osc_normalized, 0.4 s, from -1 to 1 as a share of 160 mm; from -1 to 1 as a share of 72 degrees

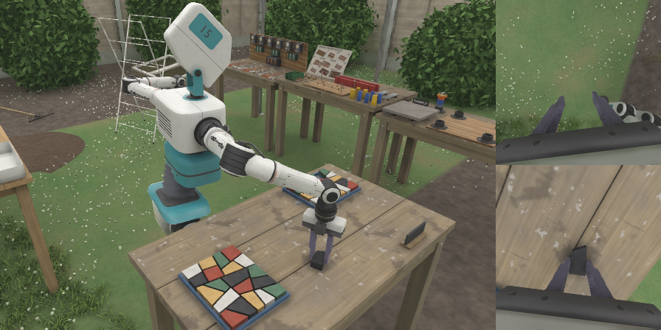R 228 -646 33, 0 0 -100, 52 -85 0, 39. L 221 625 70, 1 0 -100, 49 -87 0, 68. Base. Camera -456 -1337 873, 44 77 -47, 87 -49 1

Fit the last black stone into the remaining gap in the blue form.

[0.000, 0.001, 0.042, 0.000, 0.000, 0.000, 0.55, 0.000, 0.000, 0.000, 0.000, 0.000, 0.000, -0.06, 0.000, 0.000, 0.000]
